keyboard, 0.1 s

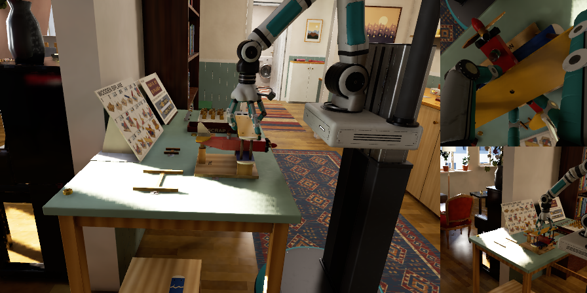R 99 290 1048, 1 100 2, -100 1 0, 66, tips 0 -40 147, 108 -35 133, 24 34 146, -24 34 146, -104 -34 136. Base. Camera 455, 1 34 94, 100 -4 0

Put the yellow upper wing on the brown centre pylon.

> f2 x3
